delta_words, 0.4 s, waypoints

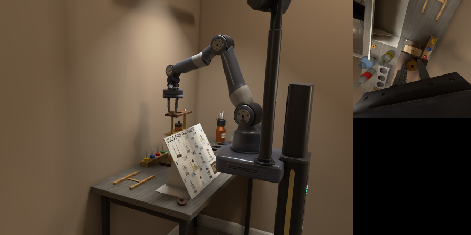R -15 280 1741, 1 100 -1, -99 0 -15, 29. Base. Camera 614, 0 18 98, 100 -3 0

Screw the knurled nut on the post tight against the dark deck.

R down 1 cw 55 close 6 B500500500
